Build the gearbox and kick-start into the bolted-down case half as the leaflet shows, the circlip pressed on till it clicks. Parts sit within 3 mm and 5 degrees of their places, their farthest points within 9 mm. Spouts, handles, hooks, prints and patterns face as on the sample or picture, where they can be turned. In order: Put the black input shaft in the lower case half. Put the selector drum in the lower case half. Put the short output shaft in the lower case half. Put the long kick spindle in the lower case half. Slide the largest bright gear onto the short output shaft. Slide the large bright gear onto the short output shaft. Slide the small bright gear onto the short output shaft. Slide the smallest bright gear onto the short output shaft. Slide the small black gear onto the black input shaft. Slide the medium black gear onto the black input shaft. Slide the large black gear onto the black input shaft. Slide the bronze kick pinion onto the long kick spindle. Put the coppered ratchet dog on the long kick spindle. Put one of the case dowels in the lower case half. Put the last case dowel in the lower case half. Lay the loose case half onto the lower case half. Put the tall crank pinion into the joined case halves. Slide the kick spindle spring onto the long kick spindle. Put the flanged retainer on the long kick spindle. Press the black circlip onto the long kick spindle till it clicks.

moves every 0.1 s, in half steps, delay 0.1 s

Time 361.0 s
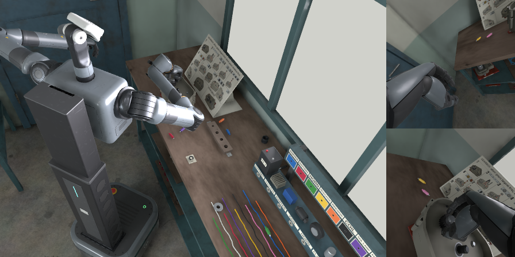C549 R487797598501600500560500580036t517518624i526571625m506570625r486543556e510765497 L370784631501600501440501420022t517473624i525434624m506434625r487460566e299705548

Rm500502500r500500506
Rr500499505
Rr500499505
R498500500r500499504
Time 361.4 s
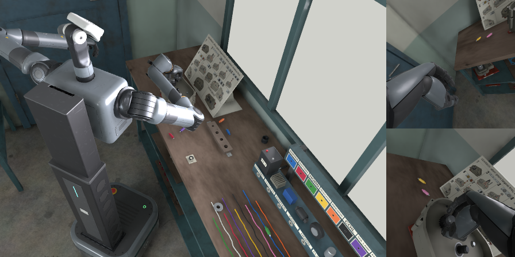C549 R487797598501600500560500580036t517520624i526573625m506572625r487541562e510765497 L370784631501600501440501420022t517473624i525434624m506434625r487460566e299705548

Rr500499503
hold
hold
R500476498m500501500r500500501
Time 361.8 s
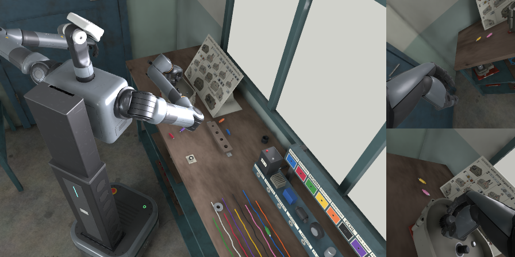C549 R486797599501600500560500580036t517520624i526573625m506573625r487540566e510765497 L370784631501600501440501420022t517473624i525434624m506434625r487460566e298705548

R503452496500502500500
R524442483500510500500
R550444468500518500500
R573464453500526500500e528490464
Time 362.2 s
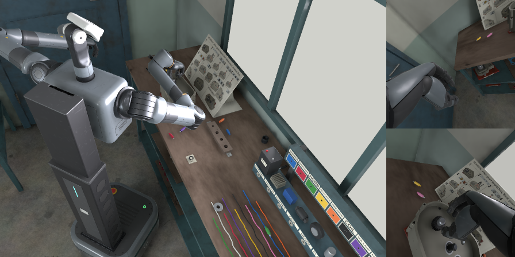C549 R492786595500600500566499575036t517520624i526573625m506573625r487540567e513763496 L370784631501600501440501420022t517473624i525434624m506434625r487460566e298705548

R586484443500532500500e528494452
R592496441500534500500e524498447
R592496441500534500500e522498445
R590496441498532498500e518496447
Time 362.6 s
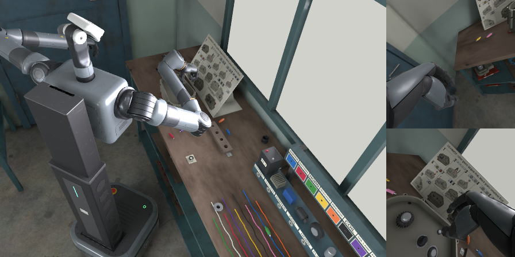C549 R511784582500600501583499556036t517520624i526573625m506573625r487540567e518762484 L370784631501600501440501420022t517473624i525434624m506434625r487460566e298705548

R589498439498532498500e516494450
R589498439500534500500e514492452
R590496441500534500500
R592496441498534500500
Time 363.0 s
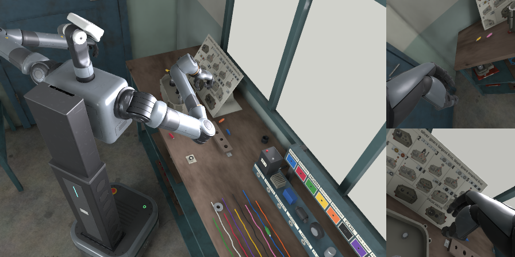C549 R532783568500600501594500534036t517520624i526573625m506573625r487540567e521761473 L370784631501600501440501420022t517473624i525434624m506434625r487460566e298705548

R590498441498534498500
R590502441500534498500
R588508441500532498500e506490463
R588520443500532498500e506488467
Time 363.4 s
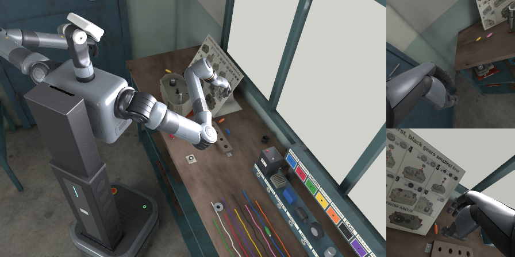C549 R552783555500600500600500508036t517520624i526573625m506573625r487540567e523759464 L370784631501600501440501420022t517473624i525434624m506434625r487460566e298705548

R586530443500532500500
R586534443500532500500
R586534445500532500500
R584536446500530498500
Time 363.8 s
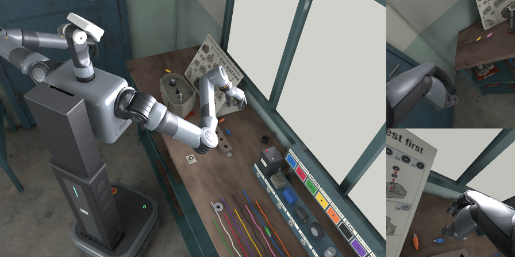C549 R571791543500600500599500483036t517520624i526573625m506573625r487540567e523759459 L370784631501600501440501420022t517473624i525434624m506434625r487460566e298705548

R584536444500530498500e503494492
R586536443500532498500e506492499
R586534443500532498500e505494509
R584534446500530500500e504496516
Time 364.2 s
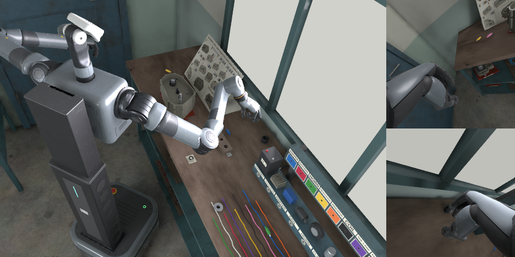C549 R590799530500600500592500460036t517520624i526573625m506573625r487540567e523758459 L370784631501600501440501420022t517473624i525434624m506434625r487460566e298705548

R580534448500530500500e505494524
R567530456500526498500
R552522465500520498500
R536514478500512498500
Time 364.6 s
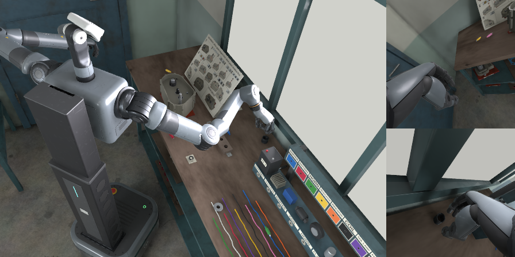C549 R605805519500600500582500443036t517520624i526573625m506573625r487540567e524757464 L370784631501600501440501420022t517473624i525434624m506434625r487460566e298705548

R521508487500508498500
R509504495
R504500500
hold
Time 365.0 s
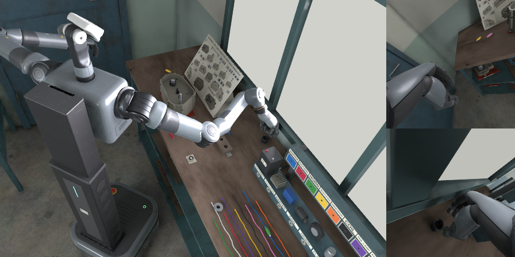C549 R608806518501600500580499440036t517520624i526573625m506573625r487540567e525756466 L370784631501600501440501420022t517473624i525434624m506434625r487460566e298705548

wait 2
R504502502t500497500i500503500m500503500
R506502503
R504502503m500502500
R502500502
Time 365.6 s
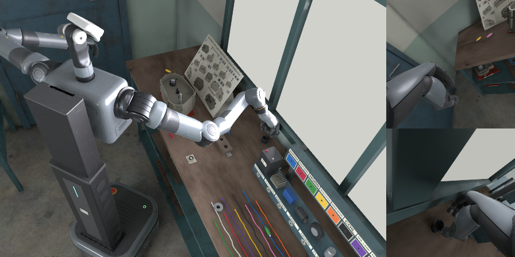C549 R609807518501600500580499440041t517518624i526575625m506576625r487540567e525756468 L370784631501600501440501420022t517473624i525434624m506434625r487460566e299705548

R502500502
hold
Ri500502500
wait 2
R502516502498498502500i500502499
R502534504
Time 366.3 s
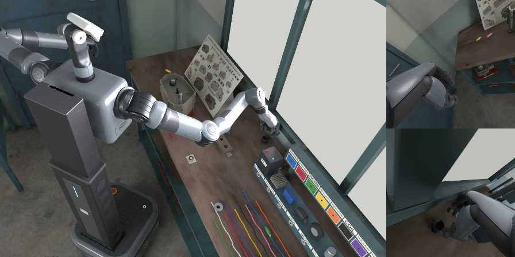C549 R609807518501600500580499440042t517517624i526575625m506576625r487540567e524756468 L370784631501600501440501420022t517473624i525434624m506434625r487460566e299705548

R502542504
R502540502500498502500
R502532500
R500524500i500499501
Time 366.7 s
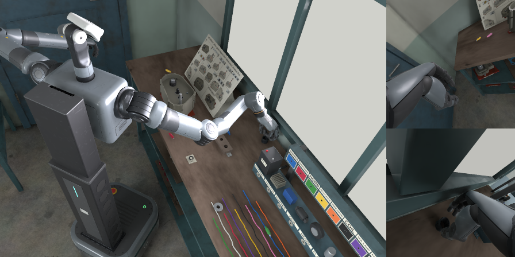C549 R610815519500600499581500441043t517517624i526577624m506576625r487540567e523758471 L370784631501600501440501420022t517473624i525434624m506434625r487460566e298705548

R498518500
R498516500
R500514500
R500510500
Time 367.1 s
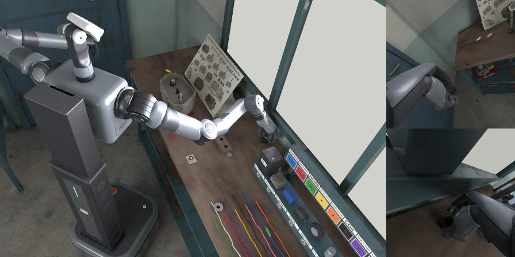C549 R609820519500600499581500441042t517517624i526576625m506576625r487540567e522759472 L370784631501600501440501420022t517473624i525434624m506434625r487460566e298705548

R500504500
hold
hold
Rt500504500i500496500m500497500
Rt500506500i499494500m500495500
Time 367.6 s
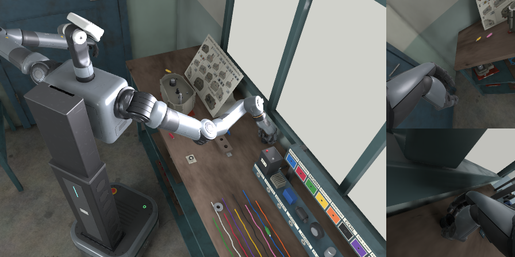C549 R609820519500600499581500441041t517518624i526575625m506576625r487540567e522759472 L370784631501600501440501420022t517473624i525434624m506434625r487460566e298705548

Ri499494500m500495500
Rt500505500i499494500m500495500
Rt500505500i499494500m500495500
Rt500505500i499493500m500495500
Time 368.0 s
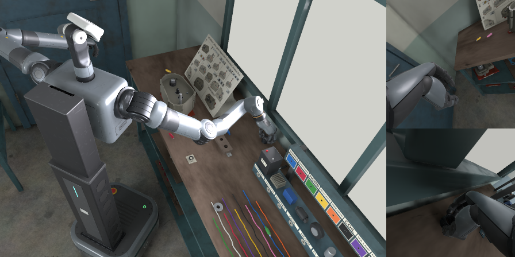C549 R609820519500600499581500441029t517524624i525568625m506569625r487540567e522759472 L370784631501600501440501420022t517473624i525434624m506434625r487460566e299705548

Rt500500499i500499500m500495500
Rt500505499i500497499m500499499
Rt501511497i500495498m500497498r500500498
Rt501515497i499493498m500497498r500500497
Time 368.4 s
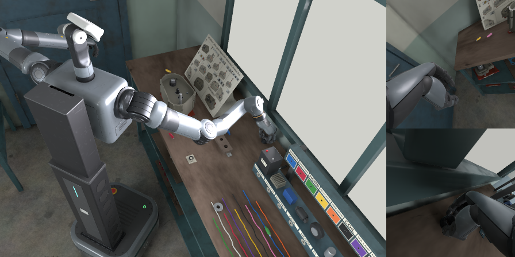C549 R609820519500600499581500441027t516524624i525567625m506568625r487540566e522759472 L370784631501600501440501420022t517473624i525434624m506434625r487460566e298705548

Rt501511498i500494499
Rt501511498m500496499r500500497
R500500500r500500497
Ri499493498
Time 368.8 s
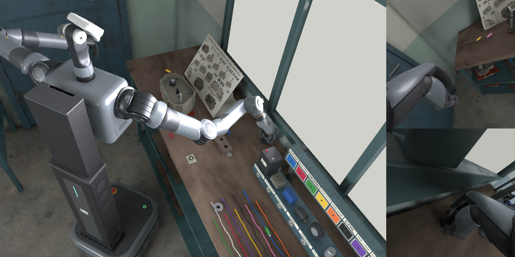C549 R609820519500600499581500441026t516525624i525567625m506568625r487540563e522759472 L370784631501600501440501420022t517473624i525434624m506434625r487460566e298705548

R500496500r500500497
R498476500t502511498
R493454505500498500500t502512497m500495498r500500497
R474436519500490500500r500501497e510488469
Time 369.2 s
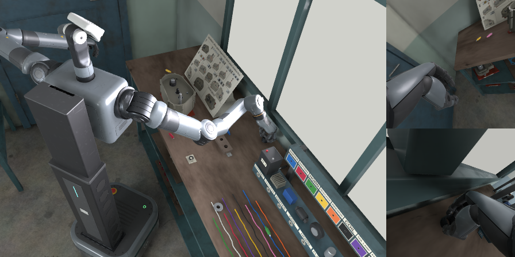C549 R609815519500600499581500442026t517525624i525567625m506568624r487540560e523759470 L370784631501600501440501420022t517473624i525434624m506434625r487460566e298705548

R452428536500482500500
R437432548500476500500t501513497i499492498
R430440553500474502500t501514497m500494499r500501499
R428446555498474502500
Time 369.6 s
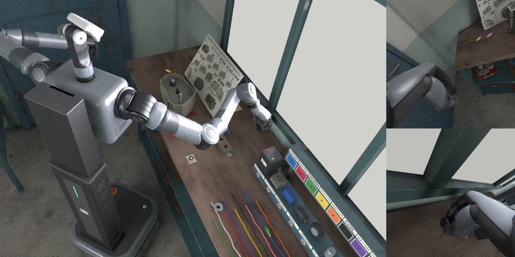C549 R596801529500600500590500456026t517525624i525567625m506567624r487541557e524758463 L370784631501600501440501420022t517473624i525434624m506434625r487460566e298705548

R426446557500474500500m500494498r500502499e503494496
R428448555500474502500
R428446555500474502500
R426444557500472502500
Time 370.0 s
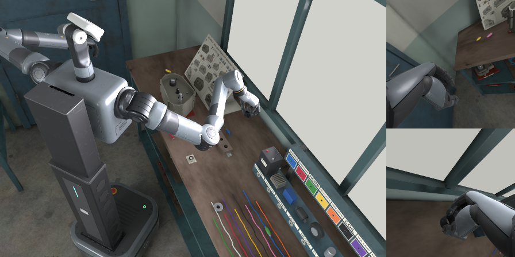C549 R580789542500600499597500475026t517525624i525567625m506567624r486543556e524757463 L370784631501600501440501420022t517473624i525434624m506434625r487460566e298705548

R428446557500472502500
R428446557500474500500
R428448555500474500500e506490530
R426456557500472502500e504490532
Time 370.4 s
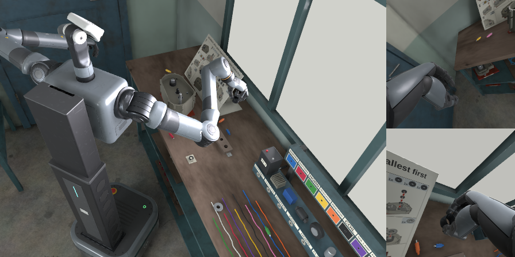C549 R564777554501600500600499495026t517525624i525567625m506567624r486543556e525756469 L370784631501600501440501420022t517473624i525434624m506434625r487460566e298705548

R423464560500470502500e501496538
R419478562500470502500e497502541
R417492564500470500500e493504541
R417496564500470500500
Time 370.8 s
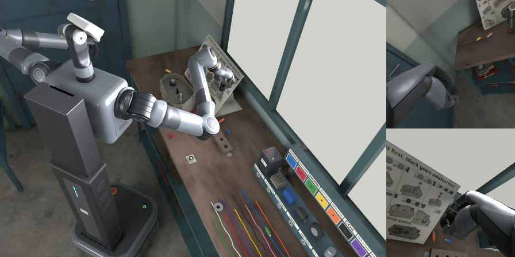C549 R546772568500600499598500518026t517525624i525567625m506567624r486543556e524755478 L370784631501600501440501420022t517473624i525434624m506434625r487460566e298706548

R415496565500468502500
R415498565502468502500
R415498565502470502500
R417496564500470500500e486496550
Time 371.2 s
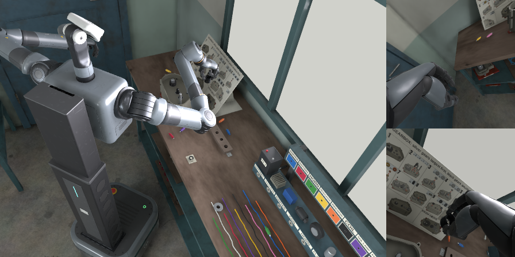C549 R527771582500600499591500541026t517525624i525567625m506567624r486543556e521757489 L370784631501600501440501420022t517473624i525434624m506434625r487460566e298705548

R417496564500468500500e484492550
R417498564502468502500e480494551
R415498565502470502500
R415496565502470502500
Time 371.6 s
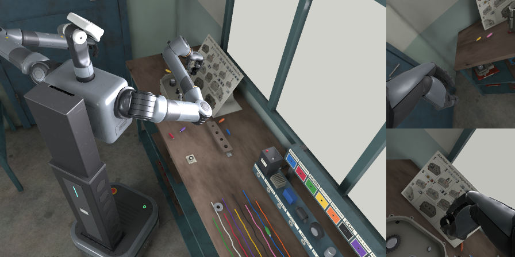C549 R509771597500600499579500561026t517525624i525567625m506567624r486543556e516755500 L370784631501600501440501420022t517473624i525434624m506434625r487460566e298705548

R415496565500468500500
R417496562500468500500
R417496562502470502500
R417498562502470502500e466482550
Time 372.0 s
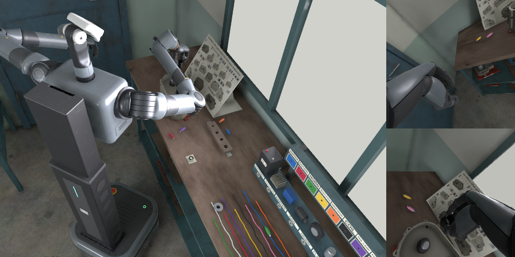C549 R490770611500600499562501578026t517525624i525567625m506567624r486543556e509753513 L370784631501600501440501420022t517473624i525434624m506434625r487460566e298705548

R421498560502470500500e467478546
R437496548502476502500
R458498533502484502500
R480500517500492500500
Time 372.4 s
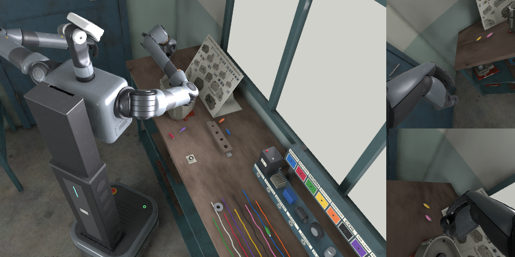C549 R475770622500600500547500588026t517525624i525567625m506567624r486543556e502749521 L370784631501600501440501420022t517473624i525434624m506434625r487460566e298705548

hold
R502498498502500502500
hold
hold
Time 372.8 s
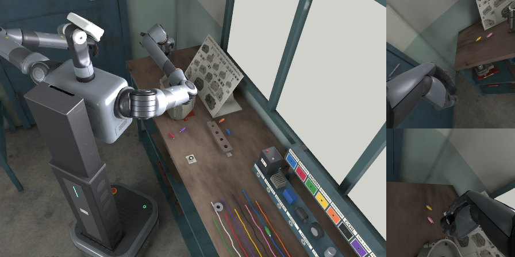C549 R475770623500600500546500589026t517525624i525567625m506567624r486543556e502749522 L370784631501600501440501420022t517473624i525434624m506434625r487460566e298705548

B499500499
R500500500 B492500490
B479500474
R501496494 L501496494 B465501456
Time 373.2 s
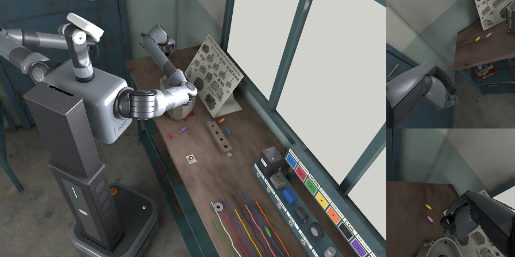C549 R478771618499600500549501587026t517525624i525567625m506567624r486543556e501749515 L373785630501600500438501422022t517473624i525434624m506434625r487460566e299705548

B454502442
R501492488 L501492490 B447503435
L501496494 B447503436
R498500500 B451503441
